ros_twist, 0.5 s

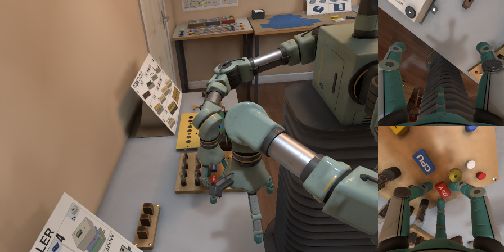R 481 82 33, 0 0 -100, -49 87 0, 40, tips 0 -28 147, 24 14 147, -24 14 147. L 394 363 202, 0 0 -100, 94 -34 0, 142, tips 0 82 147, 71 -41 147, -71 -41 147. Base. Camera 445 815 732, 11 -83 -54, -99 -5 -11

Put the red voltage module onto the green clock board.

right_twist: {linear: {x: 0.000, y: 0.000, z: 0.000}, angular: {x: 0.00, y: 0.00, z: 0.00}}
right_gripper: {position: 0.026}
right_thumb: {thumb_x: 0.000, thumb_y: 0.016, thumb_z: 0.002}
right_index: {index_x: -0.010, index_y: -0.006, index_z: 0.000}
right_middle: {middle_x: 0.013, middle_y: -0.007, middle_z: 0.000}
left_twist: {linear: {x: 0.000, y: 0.000, z: 0.000}, angular: {x: 0.00, y: 0.00, z: 0.00}}
left_gripper: {position: 0.142}
left_thumb: {thumb_x: 0.000, thumb_y: 0.000, thumb_z: 0.000}
left_index: {index_x: 0.000, index_y: 0.000, index_z: 0.000}
left_middle: {middle_x: 0.000, middle_y: 0.000, middle_z: 0.000}
cmd_vel: {linear: {x: 0.000, y: 0.000}, angular: {z: 0.000}}
